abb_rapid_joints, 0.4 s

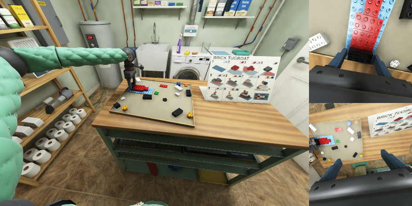R joints 130 36 -101 82 -60 107 -133, 788 -207 487, 0 0 -100, 0 -100 0, 110. L joints 103 44 -106 97 98 -82 -47, 829 232 57, 0 0 -100, -99 13 0, 73. Torso joints 561. Camera 149 7 469, 75 6 -65, 8 -100 0
T_ROB_R: MoveAbsJ [129.8,36.0,-101.1,81.6,-60.3,106.9,-133.0], vmax, fine, tool0;
T_ROB_R: g_MoveTo 110.0;
T_ROB_L: MoveAbsJ [103.4,44.0,-106.2,96.8,98.3,-81.6,-46.8], vmax, fine, tool0;
T_ROB_L: g_MoveTo 73.4;
Set_torso [561.4];

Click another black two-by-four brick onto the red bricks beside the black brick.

T_ROB_R: MoveAbsJ [129.8,36.0,-101.1,81.6,-60.3,106.9,-133.1], vmax, fine, tool0;
T_ROB_L: MoveAbsJ [105.4,42.4,-105.9,96.6,100.3,-82.9,-45.5], vmax, fine, tool0;
